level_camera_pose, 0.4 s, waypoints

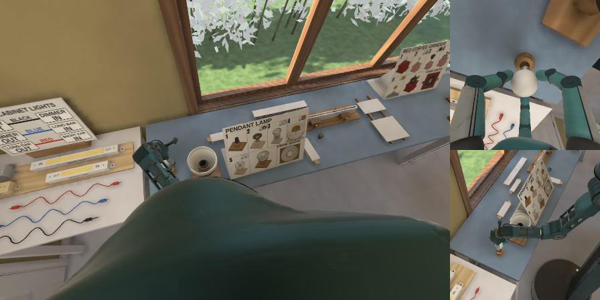R -291 798 346, 0 100 0, 13 1 -99, 45, tips 0 -32 152, 26 15 152, -26 15 152. Base. Camera 1710, 0 89 46, 100 0 0
R427700337500600500513501401045t500500500i500500500m500500500 B500500500

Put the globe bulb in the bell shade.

R436674336500600500518500402030t500509498i489494496m510493496
